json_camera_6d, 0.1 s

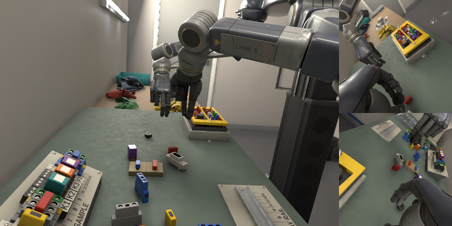R -20 -7 902, -7 96 28, 7 29 -96, 42, tips 15 16 124, 23 73 125, 6 74 125, -10 40 66, -22 40 59. L 52 -1 657, -7 96 27, 6 28 -96, 17, tips 15 -30 124, 24 -62 126, 5 -61 125, -10 -43 56, -22 -42 51. Base. Camera 1179, 8 -96 -28
{"right": {"position": [-0.020, -0.007, 0.902], "rotation": [0.995, 0.046, 0.084, 0.068, 0.286, -0.956], "gripper": 0.042, "thumb": [0.015, 0.016, 0.124], "index": [0.023, 0.073, 0.125], "middle": [0.006, 0.074, 0.125], "ring": [-0.010, 0.040, 0.066], "little": [-0.022, 0.040, 0.059]}, "left": {"position": [0.052, -0.001, 0.657], "rotation": [0.995, 0.053, 0.083, 0.065, 0.279, -0.958], "gripper": 0.017, "thumb": [0.015, -0.030, 0.124], "index": [0.024, -0.062, 0.126], "middle": [0.005, -0.061, 0.125], "ring": [-0.010, -0.043, 0.056], "little": [-0.022, -0.042, 0.051]}, "base": [0.000, 0.000, 0.000]}

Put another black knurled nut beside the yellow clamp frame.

{"right": {"position": [-0.048, 0.016, 0.870], "rotation": [0.995, 0.051, 0.090, 0.072, 0.283, -0.956], "gripper": 0.026, "thumb": [0.015, 0.024, 0.123], "index": [0.023, 0.069, 0.125], "middle": [0.006, 0.070, 0.125], "ring": [-0.010, 0.040, 0.065], "little": [-0.021, 0.040, 0.059]}, "left": {"position": [0.053, -0.001, 0.657], "rotation": [0.995, 0.053, 0.083, 0.065, 0.280, -0.958], "gripper": 0.002, "thumb": [0.017, -0.050, 0.118], "index": [0.022, -0.050, 0.122], "middle": [0.005, -0.051, 0.121], "ring": [-0.010, -0.043, 0.055], "little": [-0.021, -0.042, 0.051]}, "base": [0.000, 0.000, 0.000]}
